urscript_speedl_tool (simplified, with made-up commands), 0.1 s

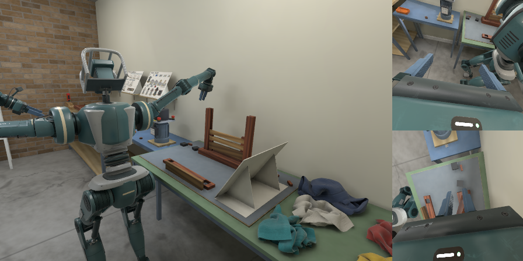R 52 186 1620, -26 94 22, 74 4 67, 23. L -885 252 1170, 66 51 55, 64 1 -77, 110. Base. Camera 620, 1 26 96, 100 -3 0

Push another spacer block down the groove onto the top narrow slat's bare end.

right: speedl(in_tool([0.134, 0.050, 0.194, 0.00, 0.13, -0.04]), a=5)
right: rq_move(202)
left: speedl(in_tool([0.000, 0.000, 0.000, 0.00, 0.00, 0.00]), a=5)
left: rq_move(0)
set_base([0.000, 0.000, 0.00])
